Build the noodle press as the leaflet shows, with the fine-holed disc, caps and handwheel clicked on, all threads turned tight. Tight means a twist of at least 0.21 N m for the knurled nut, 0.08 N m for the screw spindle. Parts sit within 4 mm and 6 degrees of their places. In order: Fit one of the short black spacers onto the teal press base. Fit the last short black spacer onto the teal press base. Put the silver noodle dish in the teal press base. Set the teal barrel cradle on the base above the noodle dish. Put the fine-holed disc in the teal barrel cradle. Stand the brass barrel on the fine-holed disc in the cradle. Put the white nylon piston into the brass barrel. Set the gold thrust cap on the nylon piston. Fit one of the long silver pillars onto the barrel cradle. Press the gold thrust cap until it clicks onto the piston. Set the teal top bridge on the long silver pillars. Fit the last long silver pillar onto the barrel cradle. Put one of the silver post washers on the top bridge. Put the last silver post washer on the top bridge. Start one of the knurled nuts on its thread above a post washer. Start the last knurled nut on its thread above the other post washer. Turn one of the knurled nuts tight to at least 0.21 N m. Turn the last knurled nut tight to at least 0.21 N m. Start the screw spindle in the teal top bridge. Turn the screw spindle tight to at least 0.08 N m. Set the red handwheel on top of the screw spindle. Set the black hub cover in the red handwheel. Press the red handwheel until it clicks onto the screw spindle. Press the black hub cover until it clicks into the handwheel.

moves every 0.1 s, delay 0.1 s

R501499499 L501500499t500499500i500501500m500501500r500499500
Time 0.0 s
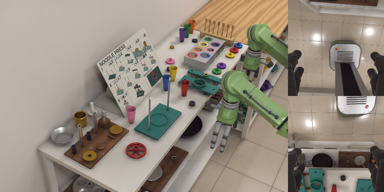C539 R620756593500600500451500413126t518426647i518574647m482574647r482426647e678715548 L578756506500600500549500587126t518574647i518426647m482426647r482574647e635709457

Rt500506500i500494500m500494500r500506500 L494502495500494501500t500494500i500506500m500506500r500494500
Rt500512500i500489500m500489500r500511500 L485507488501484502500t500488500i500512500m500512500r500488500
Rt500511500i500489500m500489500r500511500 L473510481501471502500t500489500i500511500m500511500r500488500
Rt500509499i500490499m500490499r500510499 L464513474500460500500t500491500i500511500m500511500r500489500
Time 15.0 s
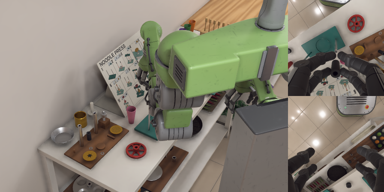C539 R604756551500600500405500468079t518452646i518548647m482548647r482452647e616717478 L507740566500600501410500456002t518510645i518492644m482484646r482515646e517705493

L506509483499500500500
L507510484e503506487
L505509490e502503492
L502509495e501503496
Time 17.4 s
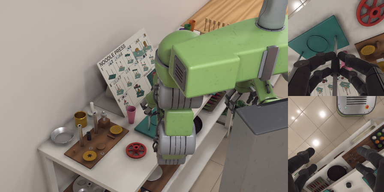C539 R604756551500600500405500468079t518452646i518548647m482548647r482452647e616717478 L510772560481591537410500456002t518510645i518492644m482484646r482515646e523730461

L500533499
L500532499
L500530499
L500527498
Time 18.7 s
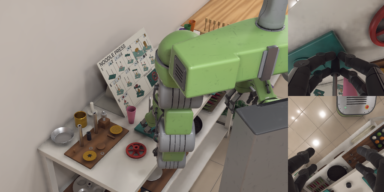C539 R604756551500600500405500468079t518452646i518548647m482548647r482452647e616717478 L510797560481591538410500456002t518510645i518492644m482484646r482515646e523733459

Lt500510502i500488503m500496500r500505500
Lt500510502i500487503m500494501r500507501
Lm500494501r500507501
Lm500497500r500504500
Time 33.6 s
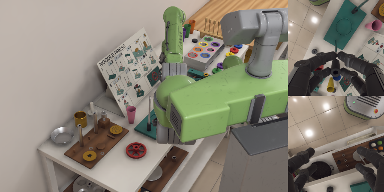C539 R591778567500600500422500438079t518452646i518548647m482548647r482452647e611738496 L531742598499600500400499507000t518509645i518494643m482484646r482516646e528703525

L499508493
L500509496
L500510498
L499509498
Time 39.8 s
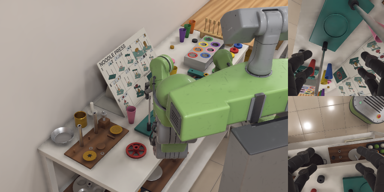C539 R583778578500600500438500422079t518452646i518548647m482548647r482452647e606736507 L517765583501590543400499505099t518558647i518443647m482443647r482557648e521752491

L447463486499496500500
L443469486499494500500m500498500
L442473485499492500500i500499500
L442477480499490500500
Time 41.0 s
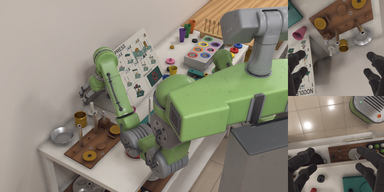C539 R583778578500600500438500422079t518452646i518548647m482548647r482452647e606736507 L452742547480591536413500452117t518566647i518434646m482434646r482566647e497740482

L469510445500481500500
L471513445500482500500
L472514444499483500500
L473516443499483501500
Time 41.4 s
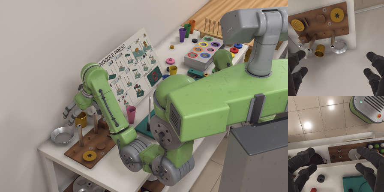C539 R583778578500600500438500422079t518452646i518548647m482548647r482452647e606736507 L439747524471591530429500430117t518566647i518434646m482434646r482566647e496744470

L474516444499484501500
L476516446499485500500
L478515450500486500500
L484512461500489501500
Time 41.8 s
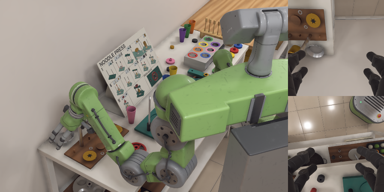C539 R583778578500600500438500422079t518452646i518548647m482548647r482452647e606736507 L428753501465591523446500416117t518566647i518434646m482434646r482566647e496750460

L489508473499493501500
L495503487499496500500
hold
hold
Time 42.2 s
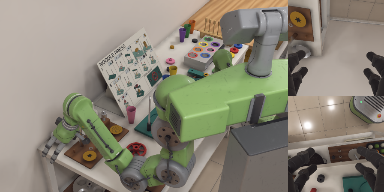C539 R583778578500600500438500422079t518452646i518548647m482548647r482452647e606736507 L423756491462591519454500411117t518566647i518434646m482434646r482566647e496754456

hold
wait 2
L502500499
hold
hold
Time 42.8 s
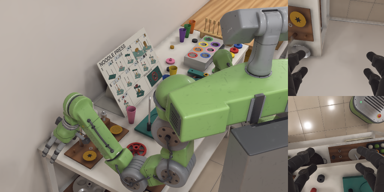C539 R583778578500600500438500422079t518452646i518548647m482548647r482452647e606736507 L423756492462591519454499411117t518566647i518434646m482434646r482566647e496754456

hold
B500500497
B500501488
B501502474
B502503460
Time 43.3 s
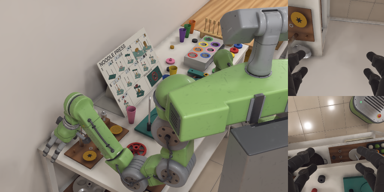C539 R584778578500600500437500423079t518452646i518548647m482548647r482452647e607736507 L424756493463591519453499412117t518566647i518434646m482434646r482566647e496754457

B502503448
B503504438
B503505430
B503506424
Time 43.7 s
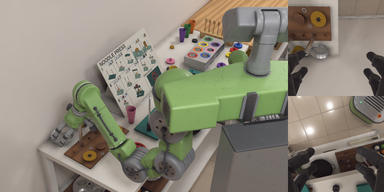C539 R602778576500600500426500432079t518452646i518548647m482548647r482452647e614736502 L432757515466591524441499419117t518566647i518434646m482434646r482566647e498754468

B503505422
B503505422
B503505425
B503505430
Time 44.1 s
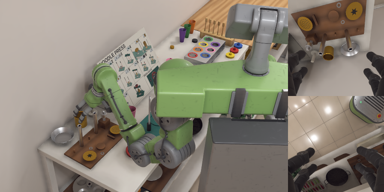C539 R629778567500600500413500450079t518452646i518548647m482548647r482452647e625736493 L449756546472591531425499434117t518566647i518434646m482434646r482566647e504754485

B503504438
B502504448
B501503460
B501502473
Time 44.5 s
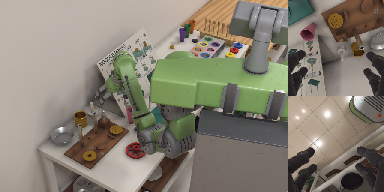C539 R650778556500600500406500467079t518452646i518548647m482548647r482452647e632736484 L469756568478591536414499449117t518566647i518434646m482434646r482566647e512754499

B501501487
hold
hold
hold
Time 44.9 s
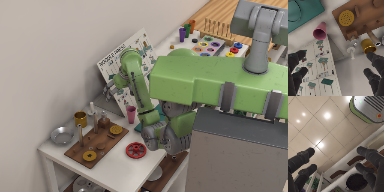C539 R655778552500600500404500472079t518452646i518548647m482548647r482452647e633736481 L475756573480591537411499454117t518566647i518434646m482434646r482566647e514754502

hold
hold
L490501495498499499500
L478504491496498498500
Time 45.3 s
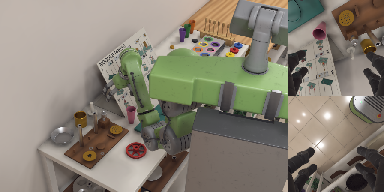C539 R655778552500600500404500472079t518452646i518548647m482548647r482452647e633736481 L475756573480591537411499454117t518566647i518434646m482434646r482566647e514754502

L465507486495497497500
L456508483493496496500
L448510481491494495500
L446509481490493494500
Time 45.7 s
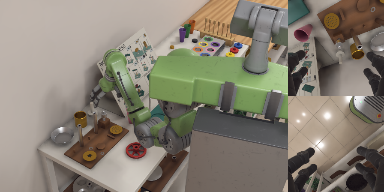C539 R655778552500600500404500472079t518452646i518548647m482548647r482452647e633736481 L459760567484595527414500450117t518566647i518434646m482434646r482566647e508750503

L446510480490492494500
L446511480491491494500
L447514479491491494500
L448516479492492494500
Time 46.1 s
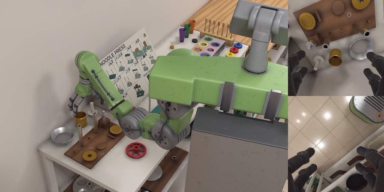C539 R655778552500600500404500472079t518452646i518548647m482548647r482452647e633736481 L436765559491599512420500440117t518566647i518434646m482434646r482566647e494742507

L453522480493493495500
L458528482494494496500
L468535486496496498500
L478539490498497499500
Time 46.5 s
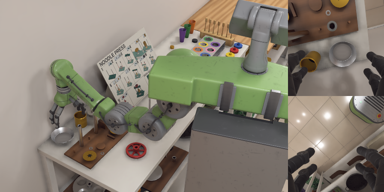C539 R655778552500600500404500472079t518452646i518548647m482548647r482452647e633736481 L417776551499600502426501433117t518566647i518434646m482434646r482566647e480738509

L490536494499498500500
L497528497
L500516499
hold
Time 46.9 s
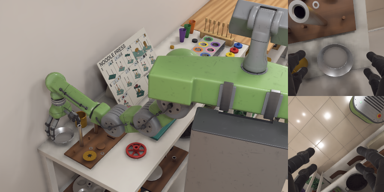C539 R655778552500600500404500472079t518452646i518548647m482548647r482452647e634736481 L413790549501600500427500431117t518566647i518434646m482434646r482566647e477740508

L501499500
hold
hold
hold
L496509504
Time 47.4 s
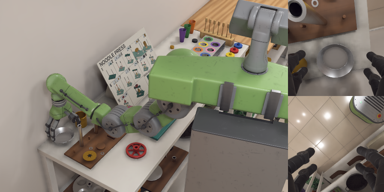C539 R655778552500600500404500472079t518452646i518548647m482548647r482452647e633736481 L413790550500600500427500431117t518566647i518434646m482434646r482566647e477741508

L492518509
L491524511
L492525508
L496522504
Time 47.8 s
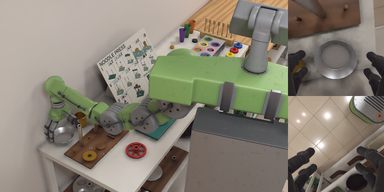C539 R655778552500600500404500472079t518452646i518548647m482548647r482452647e633736481 L410797553500600500427500431117t518566647i518434646m482434646r482566647e475739511

L499517501
L501509499
hold
hold
